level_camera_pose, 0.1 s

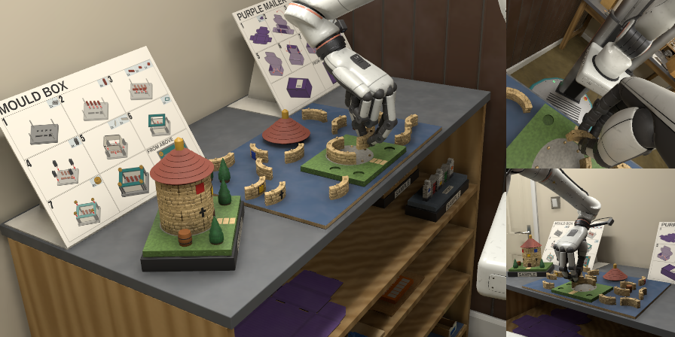R 211 624 1451, -1 100 -1, 82 1 -57, 5, tips 21 53 177, 34 79 179, 9 79 178, -15 61 79, -31 60 72. Base. Camera 708, -3 43 90, 100 6 0
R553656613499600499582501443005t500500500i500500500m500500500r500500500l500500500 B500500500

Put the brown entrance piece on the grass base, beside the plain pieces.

R553657613500600500582500443000t501514496i498492498m499494497r500501500l501500500
